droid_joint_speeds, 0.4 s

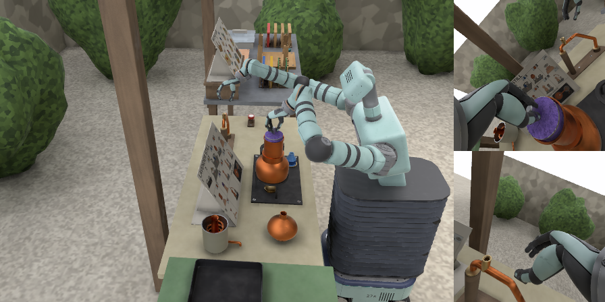R joints 94 61 -38 62 99 -75 50, 766 -281 1000, 17 41 -89, 98 -8 15, 35, tips 13 15 104, 18 64 105, 4 63 105. L joints 126 58 -66 112 118 -113 119, 528 54 1035, 2 -5 -100, -100 1 -2, 6, tips 12 -27 104, 18 -45 106, 3 -46 105. Torso joints 106. Base. Camera 572 1501 1922, 9 -82 -57, -100 -9 -2

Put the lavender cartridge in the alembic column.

[0.00, 0.00, 0.00, 0.00, 0.00, 0.00, 0.00, 0.56, 0.000, 0.000, 0.000, 0.000, 0.000, 0.000, 0.000, 0.000, 0.000, -0.15, 0.01, -0.05, 0.16, -0.20, 0.10, 0.07, 1.00, 0.003, 0.001, 0.002, 0.000, 0.000, 0.000, 0.000, 0.000, 0.000, 0.000, 0.000, 0.000, 0.000]
